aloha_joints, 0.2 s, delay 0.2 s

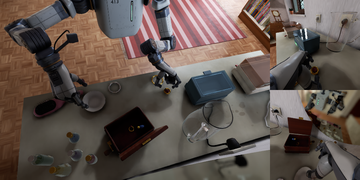R joints 74 66 -49 104 -99 77 -134, 487 -225 189, -1 37 -93, 100 -6 -3, 49, tips 15 3 124, 15 91 125, 6 43 74, -10 40 66, -22 39 60. L joints 23 17 -40 124 -23 -112 110, 460 138 33, 57 -16 -81, -32 -95 -4, 31, tips 15 -15 107, 16 -79 108, 6 -44 74, -10 -40 66, -22 -39 59. Torso joints 434. Camera 762 -130 682, -45 15 -88, 26 97 4
[0.395, 0.304, -0.704, 2.161, -0.406, -1.957, 1.921, 0.33, 0.015, -0.015, 0.107, 0.016, -0.079, 0.108, 0.006, -0.044, 0.074, -0.010, -0.040, 0.066, -0.022, -0.039, 0.059, 1.284, 1.145, -0.856, 1.819, -1.725, 1.349, -2.334, 0.51, 0.015, 0.003, 0.124, 0.015, 0.091, 0.125, 0.006, 0.043, 0.074, -0.010, 0.040, 0.066, -0.022, 0.039, 0.060, 0.434]

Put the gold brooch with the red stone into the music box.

[0.313, 0.295, -0.667, 2.073, -0.453, -1.839, 1.966, 0.33, 0.015, -0.015, 0.107, 0.015, -0.079, 0.108, 0.006, -0.044, 0.074, -0.010, -0.041, 0.066, -0.022, -0.039, 0.059, 1.284, 1.146, -0.855, 1.819, -1.725, 1.350, -2.334, 0.51, 0.016, 0.003, 0.124, 0.016, 0.091, 0.125, 0.006, 0.043, 0.074, -0.010, 0.040, 0.066, -0.021, 0.039, 0.060, 0.433]
